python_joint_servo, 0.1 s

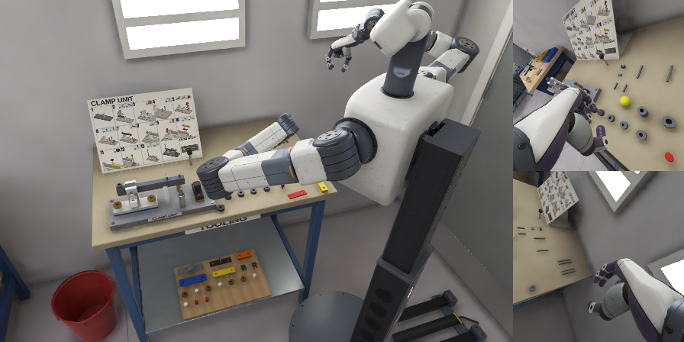R joints 74 93 -56 121 88 -70 20, 450 -401 386, 0 -1 -100, 99 17 0, 36, tips 15 21 124, 24 72 125, 6 72 125, -10 40 66, -22 39 59. L joints 61 25 -87 116 28 -107 108, 466 59 146, -1 0 -100, -91 -41 1, 16, tips 17 -26 106, 17 -69 107, 6 -43 74, -10 -40 66, -21 -39 59. Torso joints 835. Base. Camera -261 879 1015, 51 -58 -63, -74 -67 2
right.servo_j([1.294, 1.630, -0.985, 2.112, 1.527, -1.217, 0.346])
right.gripper.move(0.036)
right.move_thumb(0.015, 0.021, 0.124)
right.move_index(0.024, 0.072, 0.125)
right.move_middle(0.006, 0.072, 0.125)
right.move_ring(-0.010, 0.040, 0.066)
right.move_little(-0.022, 0.039, 0.059)
left.servo_j([1.067, 0.433, -1.514, 2.030, 0.488, -1.867, 1.879])
left.gripper.move(0.016)
left.move_thumb(0.017, -0.026, 0.106)
left.move_index(0.017, -0.069, 0.107)
left.move_middle(0.006, -0.043, 0.074)
left.move_ring(-0.010, -0.040, 0.066)
left.move_little(-0.021, -0.039, 0.059)
torso.move(0.835)
base.move(0.000, 0.000, 0.000)

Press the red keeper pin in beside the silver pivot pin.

right.servo_j([1.293, 1.632, -0.986, 2.112, 1.528, -1.214, 0.346])
right.move_middle(0.007, 0.072, 0.125)
right.move_little(-0.021, 0.039, 0.059)
left.servo_j([1.036, 0.318, -1.568, 2.004, 0.442, -1.887, 1.903])
left.gripper.move(0.015)
left.move_middle(0.006, -0.043, 0.073)
